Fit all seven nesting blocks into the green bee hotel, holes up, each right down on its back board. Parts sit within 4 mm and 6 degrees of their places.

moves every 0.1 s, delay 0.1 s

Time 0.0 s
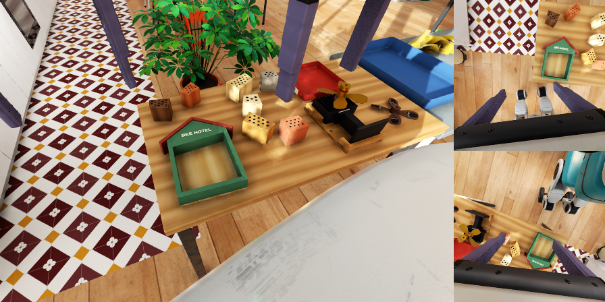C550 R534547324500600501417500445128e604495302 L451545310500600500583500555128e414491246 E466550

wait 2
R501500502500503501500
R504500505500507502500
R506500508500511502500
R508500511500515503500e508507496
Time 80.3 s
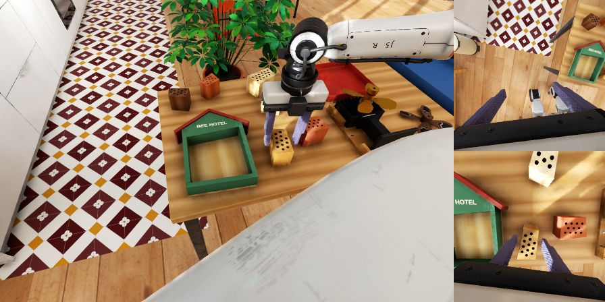C552 R536614348500600500600500503063e603531319 L412541291500600500583500555128e391493222 E466552

hold
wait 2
R500500500500500500460
R500500500500500500460
R501500500500500500460
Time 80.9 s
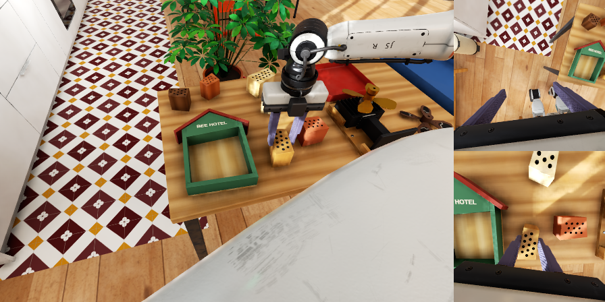C552 R536614348500600500600500504044e603531319 L412541291500600500583500555128e391493222 E466552

R500500500500500500490
R500495500500500500490
R500485500500500500490
R494468497500494500500
R483449492500483501500
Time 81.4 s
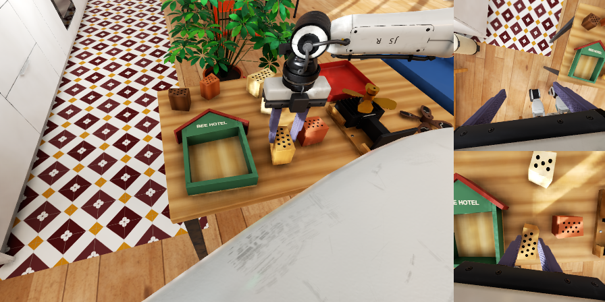C552 R535607347500600500600500507044e604530318 L412541291500600500583500555128e391493222 E466552

R470449486500470500500
R457467478500456500500e468479521
R448485474499447500500
R446495473499445500500
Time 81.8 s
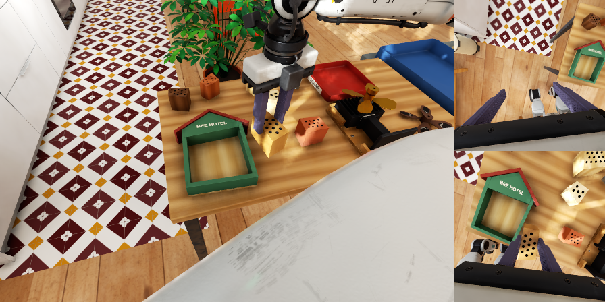C552 R518592339501600500577499564044e592523327 L412541291500600500583500555128e391493222 E466552

R446500473499445501500
R446501473499445501500
R450502475499449501500e449492513
R457504478500456501500
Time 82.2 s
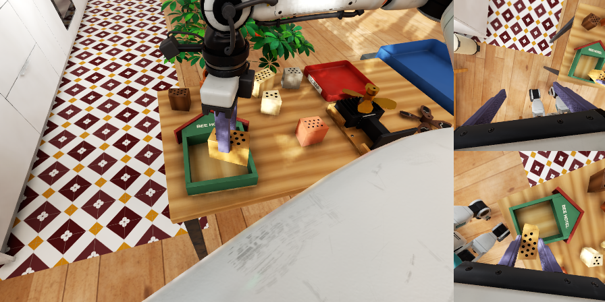C552 R495592327501600500506500600044e568519335 L412541291500600500583500555128e391493222 E466552

R470505485500470501500
R486505493500485501500
R496503499
R500501500
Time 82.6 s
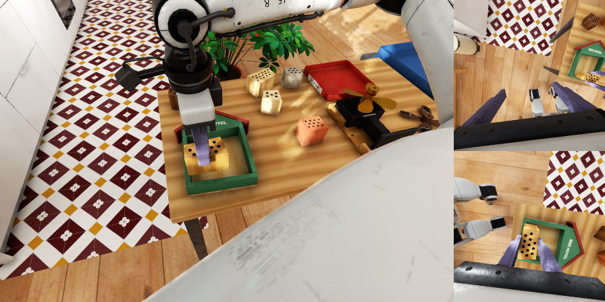C552 R486594323500600500477500597044e560519337 L412541291500600500583500555128e391493222 E466552

hold
hold
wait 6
R500499502
R500499504
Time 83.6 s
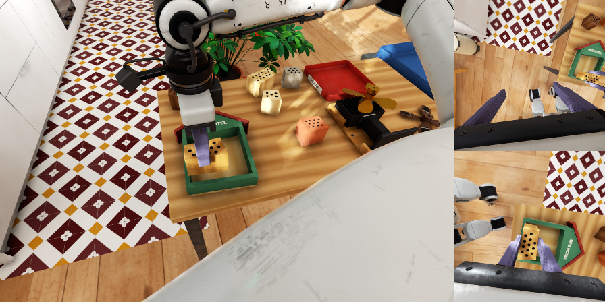C552 R486594324500600500477500597044e560519337 L412541291500600500583500555128e391493222 E466552

R500502504
R500507502499499500500
R500512500
R501516500500500500500
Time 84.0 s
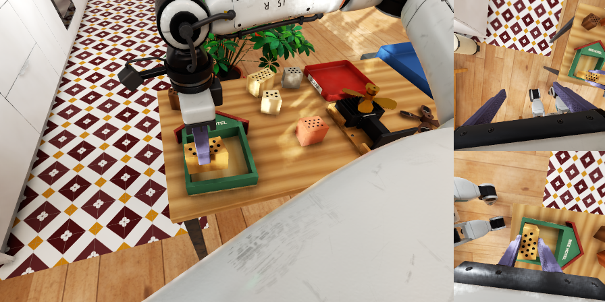C552 R486596325500600500477500597044e560521337 L412541291500600500583500555128e391493222 E466552

R501518500
R500519499
R499519499
R499518498
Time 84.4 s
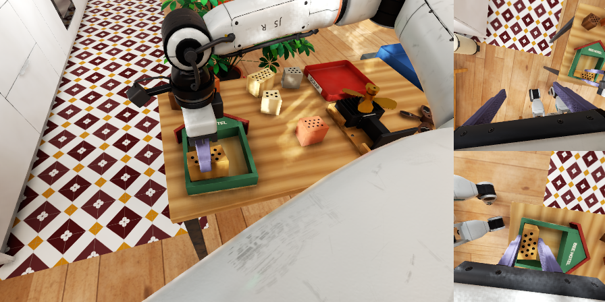C552 R486604325500600500477500597044e559525338 L412541291500600500583500555128e391493222 E466552

R499516498
R499513499
R499508500
R499505500
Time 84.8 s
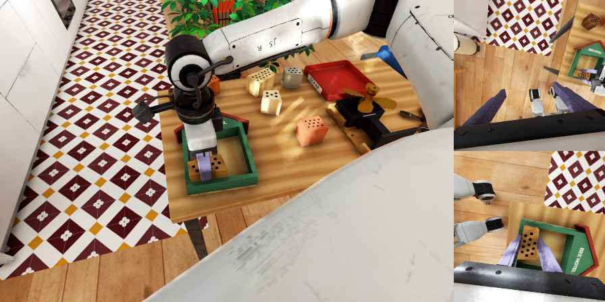C552 R486611324500600500477500597044e558527338 L412541291500600500583500555128e391493222 E466552

hold
hold
R500500500500500500528
hold
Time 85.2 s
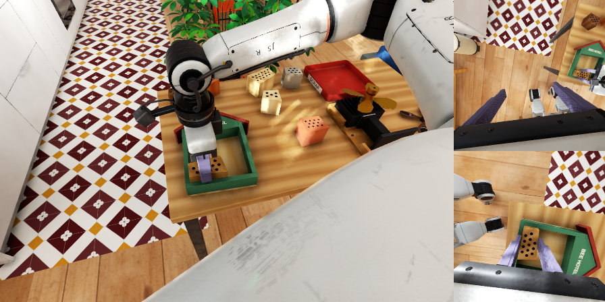C552 R486612324500600500477500597044e558528338 L412541291500600500583500555128e391493222 E466552

hold
hold
R500499500
R501490500500501500500
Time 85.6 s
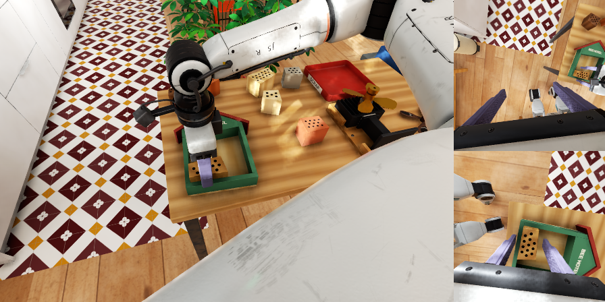C552 R486612324500600500477500597072e558528338 L412541291500600500583500555128e391493222 E466552

R504480501500504500500
R514480507500517500500e517487497
R526485514500532500500
R537492519500544500500
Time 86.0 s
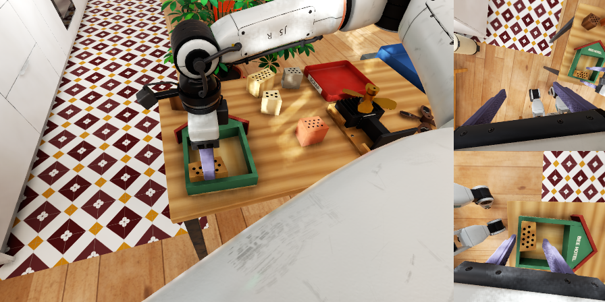C552 R492604327500600500503500600072e566524337 L412541291500600500583500555128e391493222 E466552

R544498522500551500500
R546500524500554499500
R547500524500555499500
R546500524500556499500e542504480
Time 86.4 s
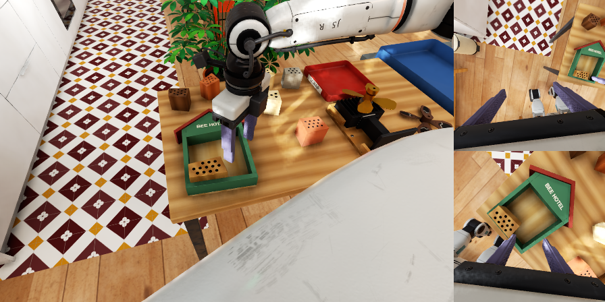C552 R512604337499600500574501567072e587527330 L412541291500600500583500555128e391493222 E466552

R546500524500556499500e537505479
R546500524500555499500e534508478
R546500524500555499500e531508477
R546500523500555499500e527508478
